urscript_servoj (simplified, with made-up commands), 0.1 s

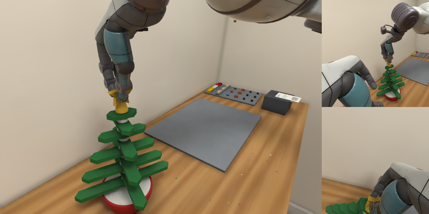R joints 135 20 -85 98 65 -96 86, 773 82 293, 2 0 -100, 98 -19 2, 8, tips 21 44 152, 30 71 153, 6 74 154. L joints 107 91 -56 126 110 -49 21, 585 302 323, 6 -48 -87, -91 32 -25, 19, tips 22 -30 153, 23 -85 154, 9 -55 93. Torso joints 361. Base. Camera 463 260 426, 66 -61 -43, -67 -74 2
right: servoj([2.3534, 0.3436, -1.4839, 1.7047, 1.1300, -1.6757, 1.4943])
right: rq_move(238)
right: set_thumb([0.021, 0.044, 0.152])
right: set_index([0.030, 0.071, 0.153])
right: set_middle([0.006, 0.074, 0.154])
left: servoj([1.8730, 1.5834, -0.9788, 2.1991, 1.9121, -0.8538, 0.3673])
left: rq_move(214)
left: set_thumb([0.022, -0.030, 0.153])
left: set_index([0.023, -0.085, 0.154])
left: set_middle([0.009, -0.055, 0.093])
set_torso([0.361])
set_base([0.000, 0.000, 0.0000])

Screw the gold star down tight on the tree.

right: servoj([2.3521, 0.3433, -1.4860, 1.7036, 1.1294, -1.6776, 1.4964])
right: rq_move(236)
right: set_thumb([0.021, 0.044, 0.151])
right: set_index([0.029, 0.071, 0.153])
right: set_middle([0.006, 0.075, 0.153])
left: servoj([1.8728, 1.5822, -0.9789, 2.1987, 1.9108, -0.8543, 0.3683])
